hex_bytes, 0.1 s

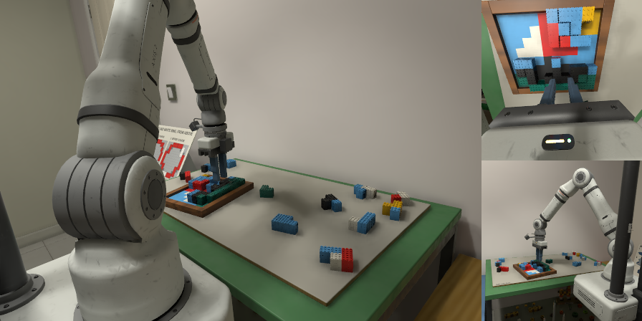R -86 287 863, 0 100 0, 57 0 82, 23. Base. Camera 363, -2 27 96, 100 8 0

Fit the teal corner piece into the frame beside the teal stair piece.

71F8617F080280277090C800800800
